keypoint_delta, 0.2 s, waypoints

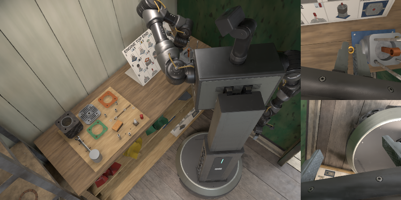R 615 1794 777, 0 100 0, -23 0 -97, 110. L 39 1247 1116, -19 91 36, 88 0 47, 10. Base. Camera 2332, -8 85 52, 100 9 0

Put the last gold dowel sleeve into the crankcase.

R500500500500500500500500500 L550468513497500497505500501 B500500500
